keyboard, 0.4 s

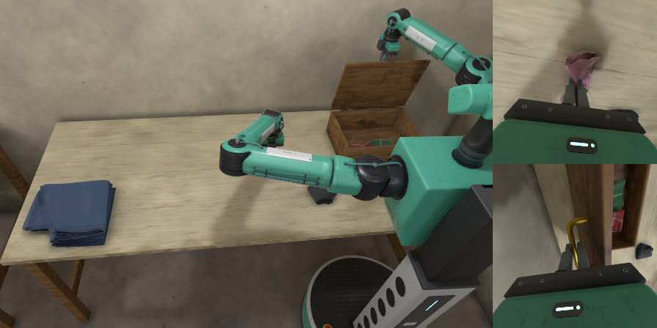R 640 801 1363, 0 100 0, 11 0 -99, 10. L 139 1081 1045, 3 100 0, 99 -3 11, 3. Base. Camera 1169, 3 74 67, 100 -3 0

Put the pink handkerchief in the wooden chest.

R> x3 L> d20 r33 w2 j1 z2
